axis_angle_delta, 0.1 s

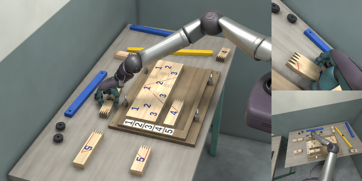R 740 117 14, 0 0 -100, 97 26 0, 44, tips 15 16 124, 24 76 126, 6 76 125, -10 40 66, -21 39 60. Base. Camera -111 1334 1148, 41 -70 -59, -87 -49 -2

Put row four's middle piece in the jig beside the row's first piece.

position: 0.0 0.0 -0.1; gripper: 3.7; thumb: 0.0 0.1 0.0; index: 0.0 -0.6 0.0; middle: 0.0 -0.5 0.0; ring: 0.0 0.0 0.0; little: 0.1 0.0 -0.1
